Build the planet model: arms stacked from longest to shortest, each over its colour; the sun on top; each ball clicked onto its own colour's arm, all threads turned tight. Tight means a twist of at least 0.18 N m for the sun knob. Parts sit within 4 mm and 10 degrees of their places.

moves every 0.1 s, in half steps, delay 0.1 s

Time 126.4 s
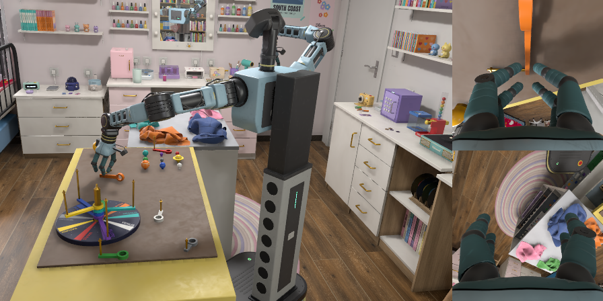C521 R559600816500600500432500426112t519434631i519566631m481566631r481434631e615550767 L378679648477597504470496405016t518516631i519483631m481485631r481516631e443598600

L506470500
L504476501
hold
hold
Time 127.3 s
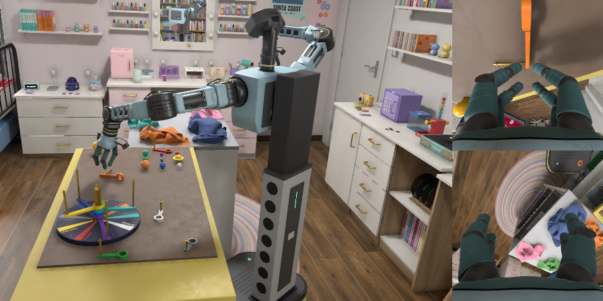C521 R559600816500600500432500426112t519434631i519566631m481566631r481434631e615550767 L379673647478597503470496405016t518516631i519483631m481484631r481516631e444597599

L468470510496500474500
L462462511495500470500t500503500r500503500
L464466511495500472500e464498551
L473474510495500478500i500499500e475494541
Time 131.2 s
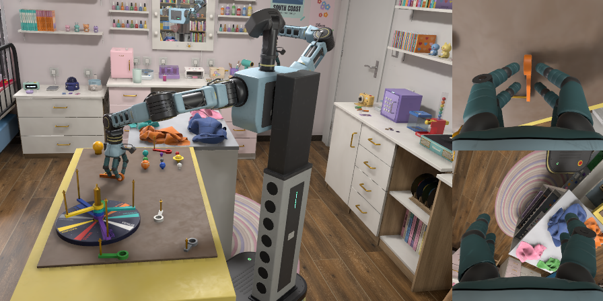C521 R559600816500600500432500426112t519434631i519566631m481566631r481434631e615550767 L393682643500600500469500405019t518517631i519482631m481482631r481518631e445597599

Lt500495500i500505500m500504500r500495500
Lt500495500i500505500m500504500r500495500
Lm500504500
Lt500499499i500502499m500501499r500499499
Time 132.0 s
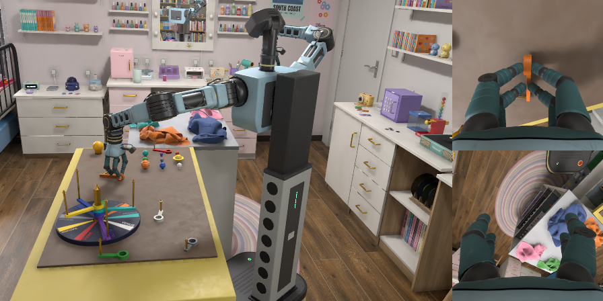C521 R559600816500600500432500426112t519434631i519566631m481566631r481434631e615550767 L393682643500600500470500405007t518511631i519488631m481493628r481505628e445597599

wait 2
L497502497509500496500
L495502495518502494500
L495504488527502490500
L493504486536500489500
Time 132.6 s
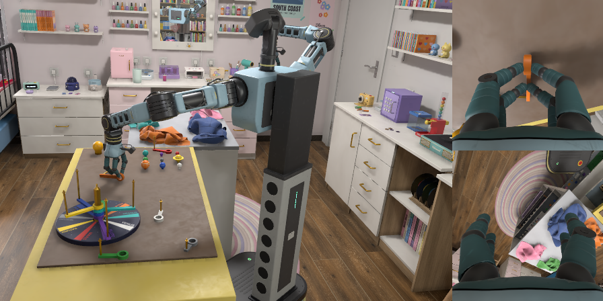C521 R559600816500600500432500426112t519434631i519566631m481566631r481434631e615550767 L392681643502600507469507405007t518511631i519488631m481493628r481505628e446597597

L494504484541500486500
L491504485543500486500
L491506485543500486500
L492508483545500487500
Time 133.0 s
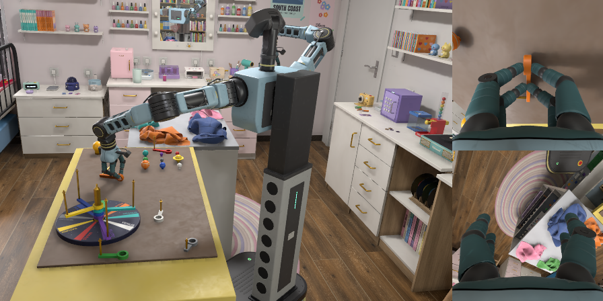C521 R559600816500600500432500426112t519434631i519566631m481566631r481434631e615550767 L392682640511595530470532410007t518511631i519488631m481493628r481505628e447597596

L492508483545500485500
L493510486545500487500
L493510488543498486500
L492512490540498488500
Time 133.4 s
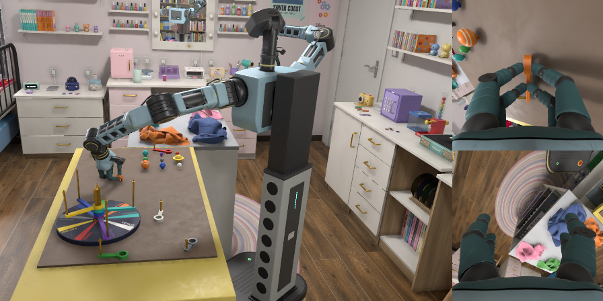C521 R559600816500600500432500426112t519434631i519566631m481566631r481434631e615550767 L391683638519582554475558422007t518511631i519488631m481493628r481505628e444600600

L492510492534500490500
L493508494527500492500t500495498i500508497m500503499r500497499
L497506497516500496500t500498499i500503499m500501499r500499499
L498504500t500501500i500499500m500499500r500501500
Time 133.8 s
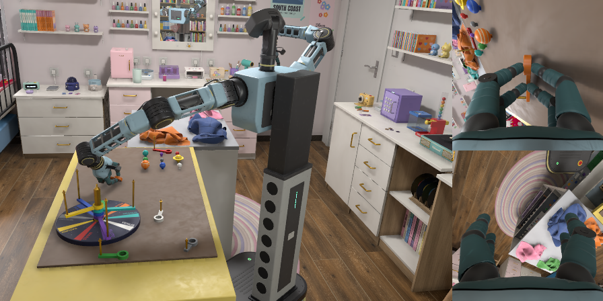C521 R559600816500600500432500426112t519434631i519566631m481566631r481434631e615550767 L390683636523568570479573435007t518511631i519488631m481492628r481505629e441606606

Lt500502500i500498500r500502500
Lt500501500i500499500r500501500
L495504497493500502500t500501500r500501500
L494506492486500505500i500499500m500499500r500501500
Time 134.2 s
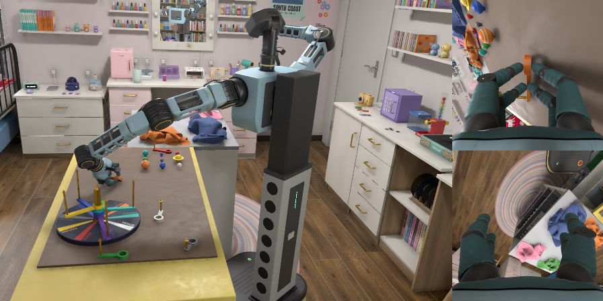C521 R559600816500600500432500426112t519434631i519566631m481566631r481434631e615550767 L391683636523567571479574436011t518513631i519486631m481491628r481507629e441606606

L493506488480500507500
L493506486475500508500t500501500r500501500
L493506486473500508500
L494506490471500509500
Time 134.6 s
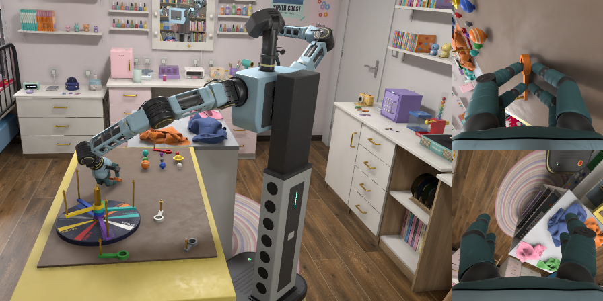C521 R559600816500600500432500426112t519434631i519566631m481566631r481434631e615550767 L390684634520576562476565428013t518514631i519485631m481491628r481508629e442603602

L494504492471500509500t500501500m500498501r500504501
L496504493471500509500m500496502r500505502
L495502495471500509500m500495502r500506502
L497504497473500510500
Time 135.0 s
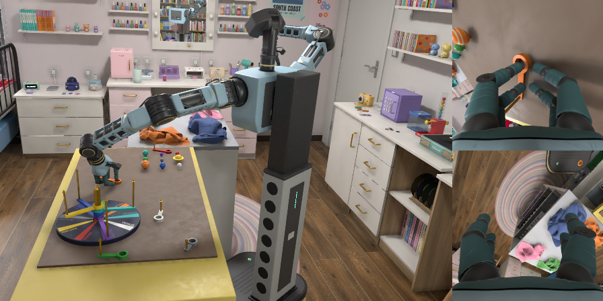C521 R559600816500600500432500426112t519434631i519566631m481566631r481434631e615550767 L389685632516587547473550418014t518515631i519485631m481488630r481512630e445599599

L496502499477500509500m500497501r500503501
L496500499482500506500
L498488500489500503500
L498474500r500501500
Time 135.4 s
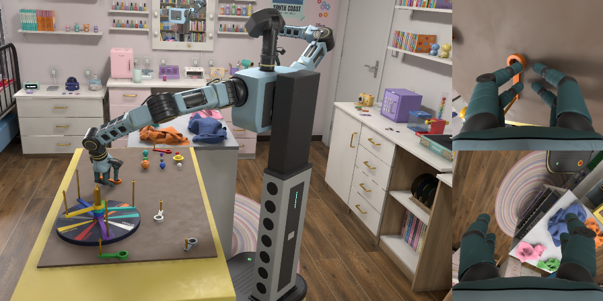C521 R559600816500600500432500426112t519434631i519566631m481566631r481434631e615550767 L389685631512593535471537412014t518515631i519485631m481485631r481515631e446598597

L498464501
L500464502m500499500
L498476501
hold
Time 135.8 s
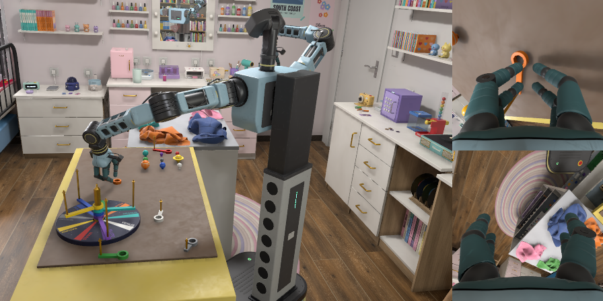C521 R559600816500600500432500426112t519434631i519566631m481566631r481434631e615550767 L389679631511593534471536411014t518515631i519485631m481485631r481516631e448596595

hold
L498502501
hold
L500502502498500500500t500502500i500498500m500499500r500501500
L503500505494502500500
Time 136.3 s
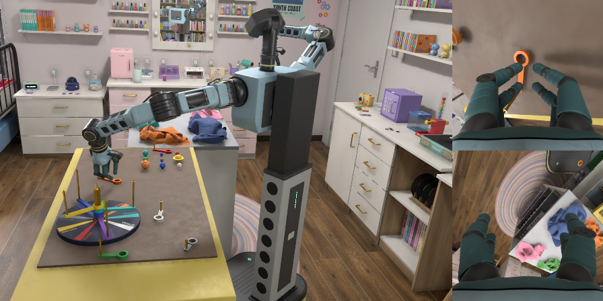C521 R559600816500600500432500426112t519434631i519566631m481566631r481434631e615550767 L389678631511593534471536411014t518515631i519485631m481484631r481516631e448596595

L506496510489504503500t500504500i500496500m500497500r500504500
L512490516480506507500m500497500r500503500
L518486519472508511500t500504500i500496500m500495500r500505500
L523484522467508514500i500497500
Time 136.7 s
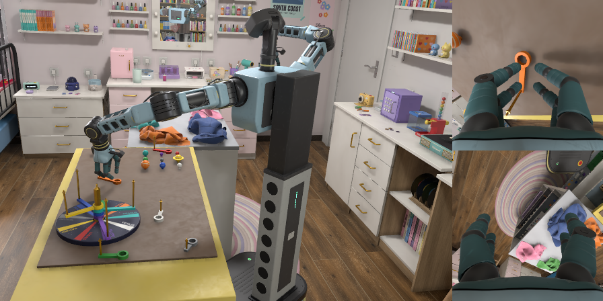C521 R559600816500600500432500426112t519434631i519566631m481566631r481434631e615550767 L390676632509596526468528409022t518519631i519481631m481481631r481519631e450595593

L523486524465510514500t500503500i500497500m500497500r500503500
L521494524468508512500
L516500519473508510500t500501500
L509504513482504506500
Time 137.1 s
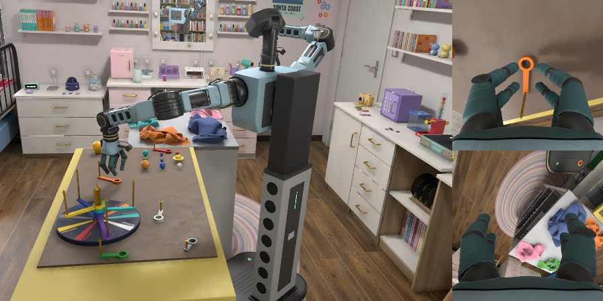C521 R559600816500600500432500426112t519434631i519566631m481566631r481434631e615550767 L394674635501600506462506408028t518523631i519478631m481478631r481522631e451594592

hold
L501504504
L500504502
hold
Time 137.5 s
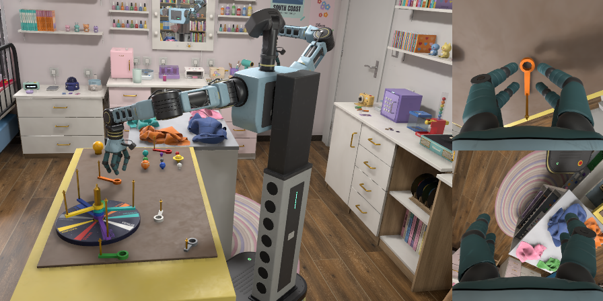C521 R559600816500600500432500426112t519434631i519566631m481566631r481434631e615550767 L395674636500600500460500408029t518523631i519478631m481478631r481522631e450594593

hold
L500518502498502500500
L500536502
L500554502
L498560501500500498500
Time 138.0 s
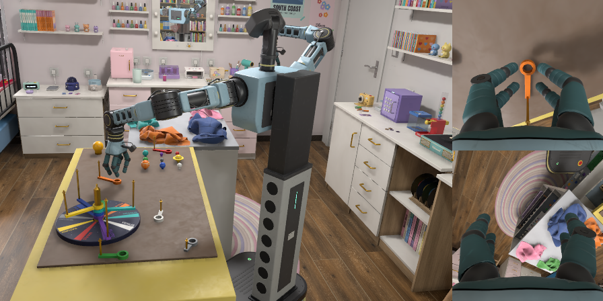C521 R559600816500600500432500426112t519434631i519566631m481566631r481434631e615550767 L395679636500600499460500408029t518523631i519478631m481478631r481522631e449595594

L497556503
L498544501
L500526502
hold
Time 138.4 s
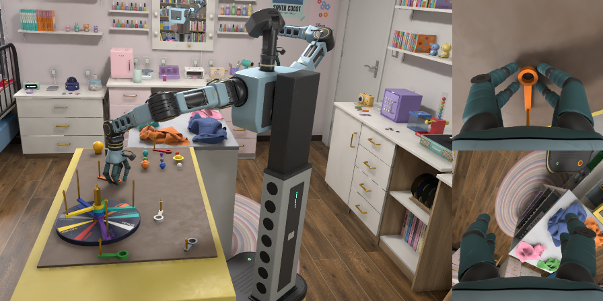C521 R559600816500600500432500426112t519434631i519566631m481566631r481434631e615550767 L395687636501600500460500408029t518523631i519478631m481478631r481522631e447597596

Lt500495500i500505500m500505500r500495500
hold
L498506501t500495500i500505500
Lt500495500i500505500m500505500r500495500
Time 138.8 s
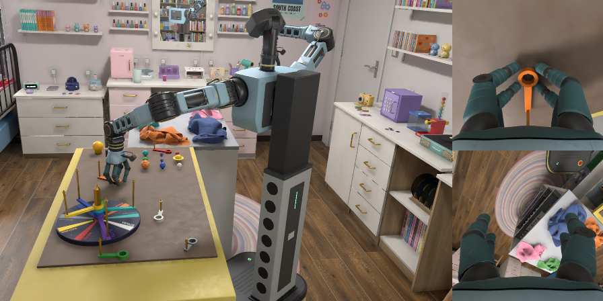C521 R560600816500600500432500426112t519434631i519566631m481566631r481434631e615550767 L396687636500600500460500408021t518518631i519481631m481482631r481519631e447597596

Lt500495500i500505500m500505500r500495500
Lt500495500i500505500
Lt500499500i500505500m500499500r500495500
Lt500501500i500505500m500499500r500495500
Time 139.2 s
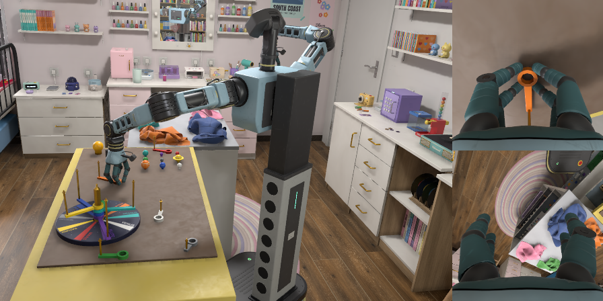C521 R560600816500600500432500426112t519434631i519566631m481566631r481434631e615550767 L395687636500600500460500408012t518514631i519486631m481484631r481516631e447597596

Li500506500r500500499
hold
Li500507500m500501500
Li500507499
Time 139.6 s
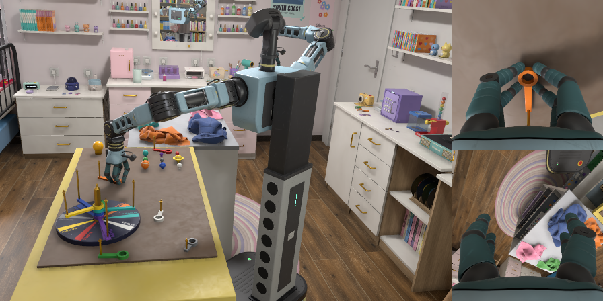C521 R560600816500600500432500426112t519434631i519566631m481566631r481434631e615550767 L396686637501600500460500408011t518516631i519489632m481483631r481517631e447597596

Li500507499r500501500
Lt500497499i500505498m500504499r500496499
Lt500493497i500510495m500509496r500491497
Lt500492497i500512494m500512495r500488496
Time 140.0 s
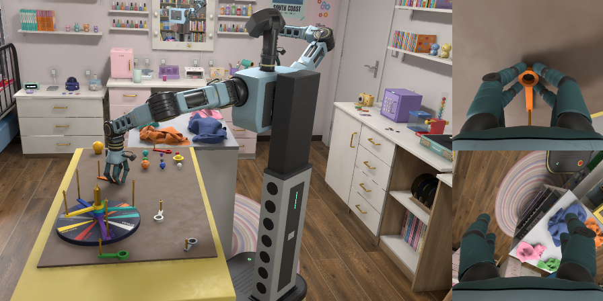C521 R560600816500600500432500426112t519434631i519566631m481566631r481434631e615550767 L396687637501600500460501408005t519513630i519492631m481486631r481516631e447597596

hold
Lm500509497
hold
hold
L498484500
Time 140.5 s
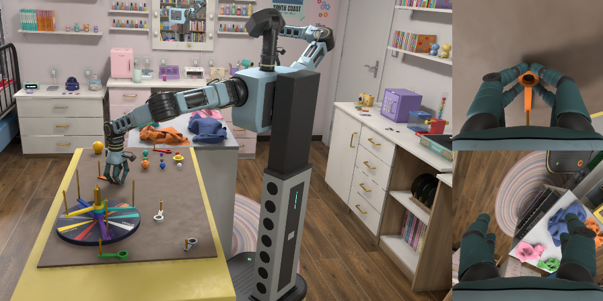C521 R559600816500600500432500426112t519434631i519566631m481566631r481434631e615550767 L395687636500600500460500408001t519511629i519494630m481487630r481516630e447597596

L499462498
L498426491500506500500
L499404479500514500500
L501402447500536500500
